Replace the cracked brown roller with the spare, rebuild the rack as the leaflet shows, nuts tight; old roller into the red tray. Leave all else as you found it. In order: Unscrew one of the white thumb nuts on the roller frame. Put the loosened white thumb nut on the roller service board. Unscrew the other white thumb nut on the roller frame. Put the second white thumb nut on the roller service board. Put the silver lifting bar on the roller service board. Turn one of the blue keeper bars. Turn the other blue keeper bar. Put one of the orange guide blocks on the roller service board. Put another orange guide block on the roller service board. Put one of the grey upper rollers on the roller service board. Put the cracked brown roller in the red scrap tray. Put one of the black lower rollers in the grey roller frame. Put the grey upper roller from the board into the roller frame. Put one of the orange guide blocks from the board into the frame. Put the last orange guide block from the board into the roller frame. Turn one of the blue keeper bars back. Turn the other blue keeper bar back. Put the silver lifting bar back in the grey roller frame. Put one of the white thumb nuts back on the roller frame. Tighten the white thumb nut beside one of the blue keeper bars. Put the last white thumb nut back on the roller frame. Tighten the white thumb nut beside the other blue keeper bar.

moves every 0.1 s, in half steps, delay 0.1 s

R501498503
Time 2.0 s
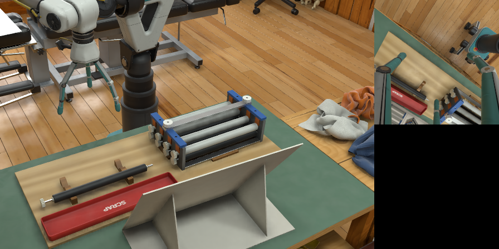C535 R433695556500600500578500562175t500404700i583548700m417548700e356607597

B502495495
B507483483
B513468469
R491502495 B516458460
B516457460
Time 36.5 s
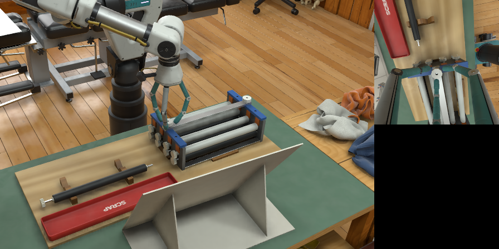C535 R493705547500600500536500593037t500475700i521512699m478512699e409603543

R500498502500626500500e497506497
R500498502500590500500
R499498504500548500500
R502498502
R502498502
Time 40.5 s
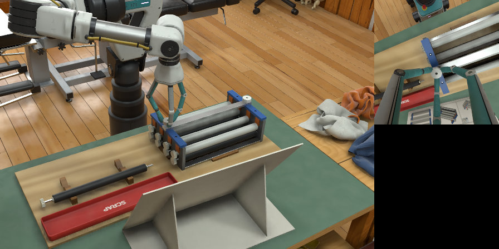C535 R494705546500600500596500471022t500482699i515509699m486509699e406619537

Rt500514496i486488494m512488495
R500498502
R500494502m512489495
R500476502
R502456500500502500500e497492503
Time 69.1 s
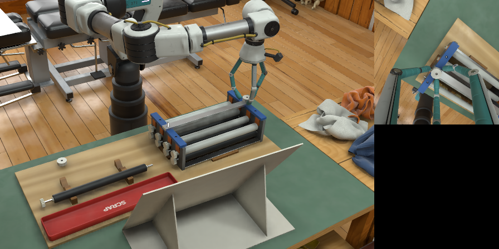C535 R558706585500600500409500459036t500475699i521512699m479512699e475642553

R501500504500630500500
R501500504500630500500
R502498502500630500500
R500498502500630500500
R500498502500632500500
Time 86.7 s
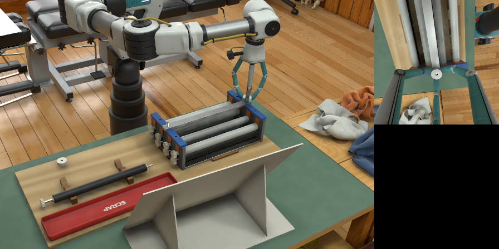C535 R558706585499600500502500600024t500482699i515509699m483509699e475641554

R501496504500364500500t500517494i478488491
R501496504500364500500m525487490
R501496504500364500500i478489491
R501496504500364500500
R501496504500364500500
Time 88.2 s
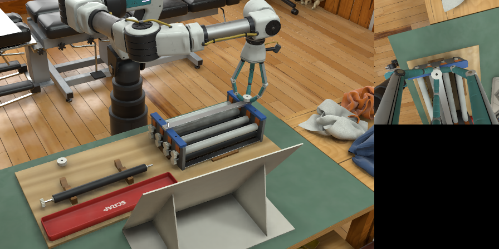C535 R558706585500600500499500400022t500483698i515509698m483509699e475642554

R498494500500364500500
R498494500500364500500i477491491
R498494502500364500500
R500496500500366502500
R500496500500372500500
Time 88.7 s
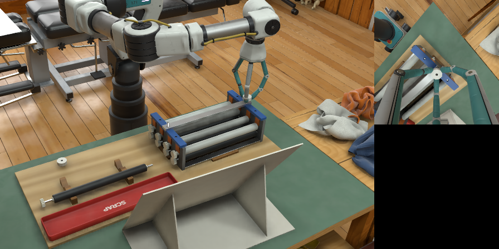C535 R558705585500600500579500438022t500483698i515509698m483509699e475642554

R500496500500410500500
R500496500500452500500
hold
hold
hold
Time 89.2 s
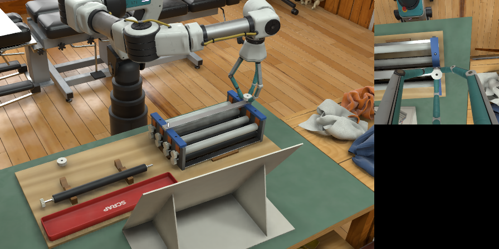C535 R558705585500600500600500495022t500483698i514509698m483509699e475642554

R500476502
R496456499
R473442492
R444448484500506500500
R409464474500520500500
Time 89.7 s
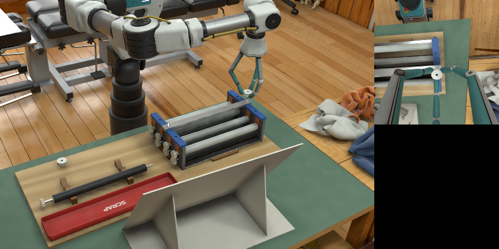C535 R556698584500600500600500494022t500484698i514509698m483509699e472638552

R389478466500536500500
R375490463500540500500
R372496460500538502500e382502440
R372498460500536502500e380488450
R373498462500534502500e376486457
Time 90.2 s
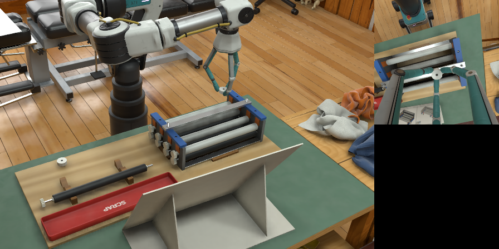C535 R531695576501600500596499471022t500484698i514509698m483509699e448637538

R373498462502534502500t499515495i477491491m525486489e373492464
R373498464502532502500e371506470
R374498460502534502500e368510478
R373498462500534502500t499512496i481492493m523488491e366512485
R373496462500534502500t499510498i484493495m521490493e362508495
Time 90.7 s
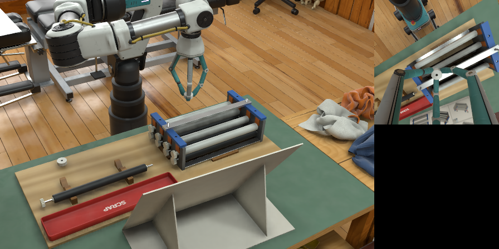C535 R503695567501600500585499447022t500484698i513510698m482509699e420637532

R373496462500532502500t499509498i486494495m519491493
R375496463500532502500t499509498m522490492
R375498463502532502500t499509497
R375500463502534502500
R375506463502536502500
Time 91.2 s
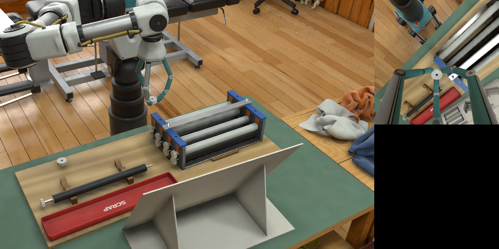C535 R475694558501600500569500428023t500483698i514510699m483509699e389640535

R381524464500536502500e358520551
R392548469500532502500
R421580477500520502500
R450604485500510502500
R477620495
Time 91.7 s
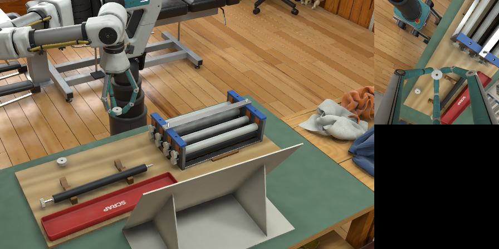C535 R452704551500600500552500414023t500484698i514510699m483510699e364646545

R492620498t499510497i484493495m523488491
R497602503t499510497
R502580502t499512496i481492493m526487489
R502558502t499514495i479490492m528486488
R502544502t499508497i485494495m523489491
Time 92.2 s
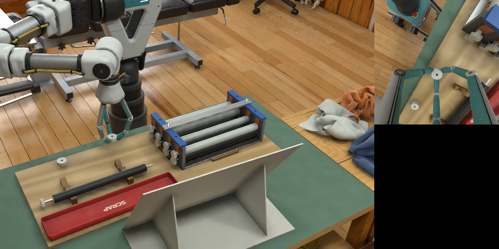C535 R450726550499600500551501414023t500484698i514510699m483510699e362653546

R502526502t499508498m520490492
Rt499508498m522489491
Rt499508498m522488491
hold
hold
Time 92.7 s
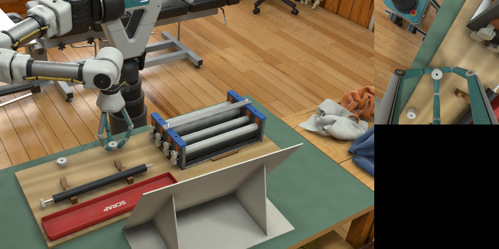C535 R450732550499600500551500414023t500483698i515509699m483510699e362655546

hold
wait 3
Rt500493500i508504501m492505501
Rt500494499i510506502m489506502
Ri511507503m489507503
Rt500492500i511506502m489506502
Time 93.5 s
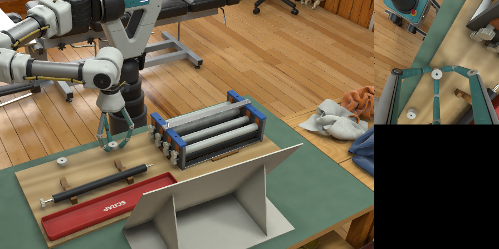C535 R450732550500600500551500414038t500477698i522514700m476514700e362655546

Rt500492501i509504500m492505500
Rm493504499
Rt500498501i507503499m493504499
Ri508504499m492505499
Ri508505499m492505499
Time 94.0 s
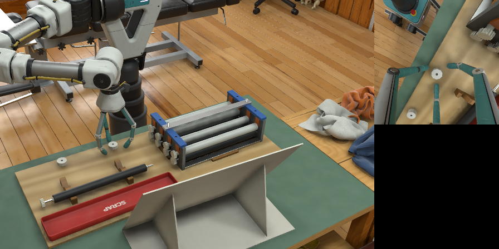C535 R450732550500600500551500414064t500469699i536520700m462522700e362655546

Ri508505499m492505499
Ri508505499
hold
Ri503502500
R502494502
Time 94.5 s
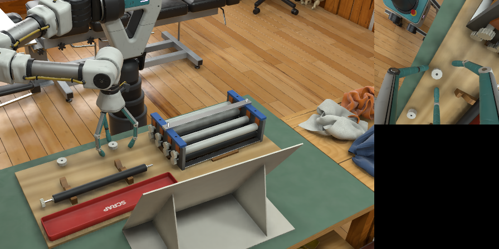C535 R450732550500600500551500414078t500469699i546527699m454526699e362655546

R502476502
R502450502
R502420502
R501396504
R509380504
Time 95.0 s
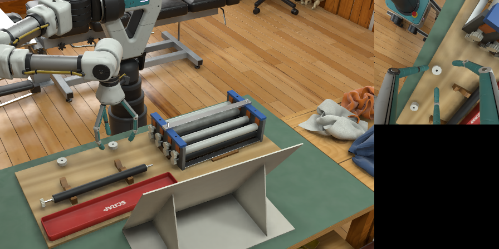C535 R450723550500600500551500414079t500469699i547527700m454526699e362653546

R521374507
R552390513e558460468
R583412522e592462454
R611446528e620468448
R624472531
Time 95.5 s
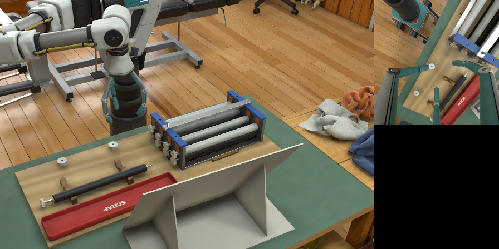C535 R462699553500600500551500414079t500469699i547527700m454527699e378643539

R630490532
R632496533
R634498533
R632498533e631488489
R632498533
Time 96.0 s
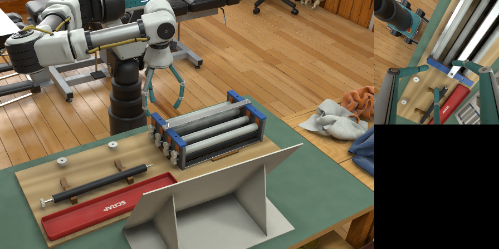C535 R488698559499600500551501414079t500469699i547527700m454527699e403641532

R630498532
R632500533
R628504532
R611510528
R585516522
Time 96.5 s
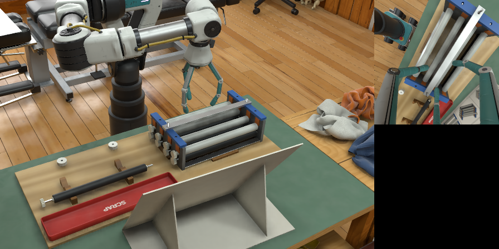C535 R519699565499600500551501414079t500469699i547527700m454527699e438639535

R550512513
hold
hold
hold
R499516506
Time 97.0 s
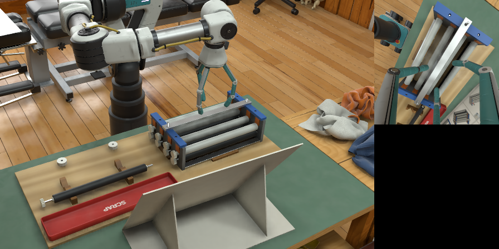C535 R525701567499600500551500414079t500469699i547527700m454527699e443640536

R498536508498500498500
R498548508
R499546504
R499530504
hold
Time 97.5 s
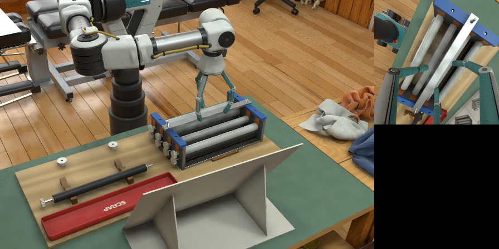C535 R525709567500600500551499414079t500469699i547527700m454527699e442644536

hold
hold
Rt500513500i490494500m511494500
Rt500515501i486492500m513492500
Rt500515500
Rt500517499i492495500m510493500
